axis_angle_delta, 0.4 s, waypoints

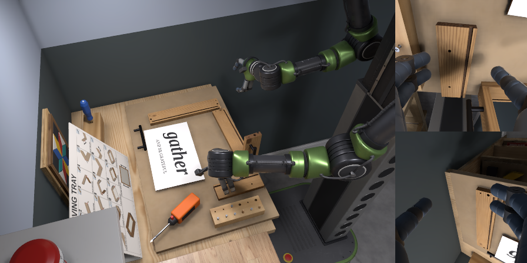R 262 -409 1018, 19 -54 -82, 2 84 -55, 73, tips 0 -46 145, 12 44 147, -12 44 146. L 464 -8 941, -21 -1 -98, 0 -100 1, 75, tips 0 47 145, 12 -46 146, -12 -46 147. Base. Camera 709 565 1951, -17 -62 -77, -96 29 -3

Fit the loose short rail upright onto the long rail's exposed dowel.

right position: -0.1 0.0 0.0; rotation: 0.98 -0.01 0.19 0.7; gripper: 7.3; thumb: 0.0 0.0 0.0; index: 0.0 0.0 0.0; middle: 0.0 0.0 0.0
left position: 0.1 0.3 -1.0; rotation: 0.54 -0.84 -0.08 1.1; gripper: 7.6; thumb: 0.0 0.0 0.0; index: 0.0 0.0 0.0; middle: 0.0 0.0 0.0
base: 0.0 0.1 0.0
